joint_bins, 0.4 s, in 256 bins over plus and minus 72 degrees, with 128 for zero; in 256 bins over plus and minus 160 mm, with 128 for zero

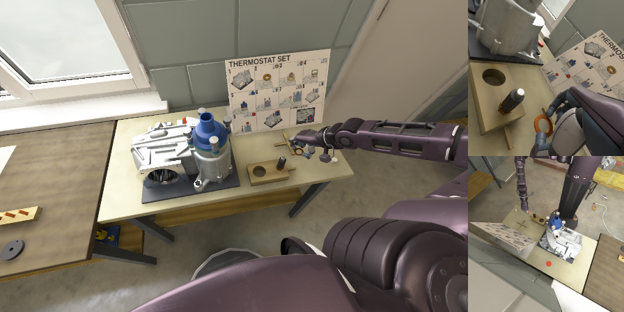R joints 110 90 -146 109 74 -20 4, 389 -369 808, 0 -1 -100, 93 37 0, 16, tips 14 19 91, 15 58 92, 6 38 54, -9 35 48, -18 34 44. Torso joints 642. Base. Head -20 57. Camera 116 -28 1350, 52 -19 -83, -34 -94 0

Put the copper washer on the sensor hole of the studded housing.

138 125 147 136 155 99 101 2 128 128 128 128 128 128 128 128 128 128 128 128 128 128 128 128 128 128 128 128 128
